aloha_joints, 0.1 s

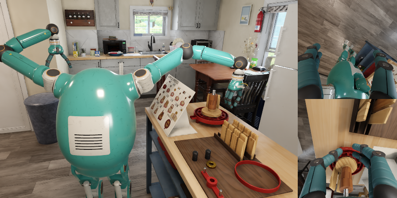R joints 125 75 98 79 61 80 -59, 51 -739 187, 0 1 -100, -40 91 1, 23, tips 0 -21 146, 12 20 146, -12 20 147. L joints 124 99 -73 115 -55 110 0, 323 324 338, 0 0 -100, 64 -77 0, 126, tips 0 75 145, 12 -74 147, -12 -74 147. Torso joints 466. Base. Camera -942 -246 605, 93 -2 -36, -2 -100 1
[2.157, 1.720, -1.266, 2.011, -0.959, 1.925, 0.003, 1.00, 0.000, 0.075, 0.145, 0.012, -0.074, 0.147, -0.012, -0.074, 0.147, 2.177, 1.301, 1.712, 1.384, 1.061, 1.393, -1.026, 0.19, 0.000, -0.021, 0.146, 0.012, 0.020, 0.146, -0.012, 0.020, 0.147, 0.466, 0.000, 0.000, 0.000]

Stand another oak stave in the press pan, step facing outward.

[2.157, 1.720, -1.266, 2.011, -0.959, 1.925, 0.003, 1.00, 0.000, 0.075, 0.145, 0.012, -0.074, 0.147, -0.012, -0.074, 0.147, 2.184, 1.376, 1.653, 1.416, 1.081, 1.389, -1.043, 0.19, 0.000, -0.021, 0.146, 0.012, 0.020, 0.146, -0.012, 0.020, 0.146, 0.466, 0.000, 0.000, 0.000]
